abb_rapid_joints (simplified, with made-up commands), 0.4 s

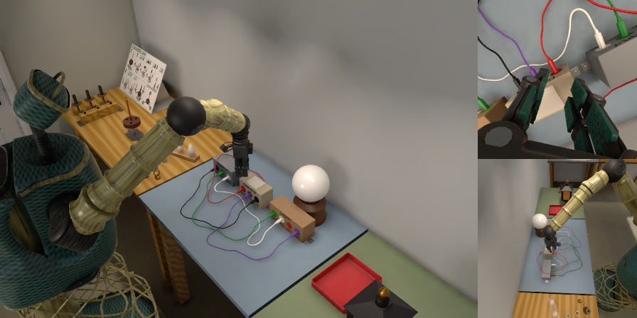R joints 132 8 36 97 -41 -52 81, 747 14 152, 0 0 -100, 51 86 0, 34. Torso joints 582. Camera 212 -1362 1335, 28 74 -61, 92 -39 -6
MoveAbsJ [132.4,7.8,36.4,96.9,-40.8,-52.1,80.5], v10, fine, tool0;
g_MoveTo 34.4;
Set_torso [581.6];

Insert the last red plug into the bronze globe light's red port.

MoveAbsJ [130.2,3.7,33.8,88.0,-34.7,-53.6,91.7], v150, fine, tool0;
